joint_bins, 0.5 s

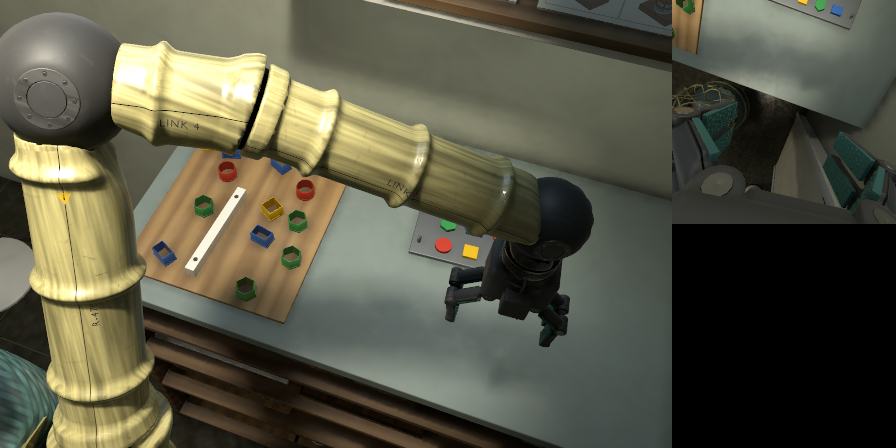R joints 152 -11 -68 115 32 -67 -79, 428 -598 333, 0 0 -100, 0 -100 0, 112. Torso joints 601. Base. Camera 4 -488 1091, 55 15 -82, 29 -96 1

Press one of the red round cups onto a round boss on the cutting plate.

127 129 129 127 128 128 129 255 128 153 128 123
